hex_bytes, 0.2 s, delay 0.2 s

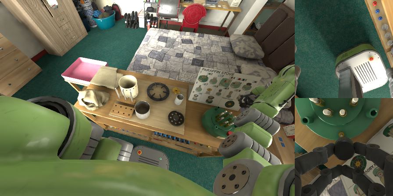R 637 558 307, -7 100 -4, -50 0 87, 19, tips 18 -17 146, 18 19 146, -18 1 145, -18 -8 146. L -494 733 116, 0 100 0, 70 0 71, 126, tips 18 74 147, 18 -74 147, -18 -74 147, -18 74 147. Base. Camera 781, 0 85 53, 100 0 0

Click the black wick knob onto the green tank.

7F67F7806800800800F768008008008008008008008008008008008007F78067F98008008000008008008008008008008008008008008008008007FB7FF
